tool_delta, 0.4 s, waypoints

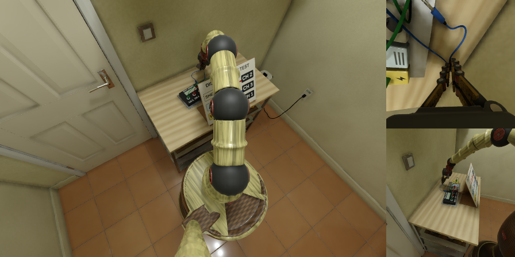R 73 884 956, -5 91 41, -83 -27 48, 2. Base. Camera 958, 0 90 44, 100 0 0

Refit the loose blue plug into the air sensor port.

R482471544500499500498 B500500500
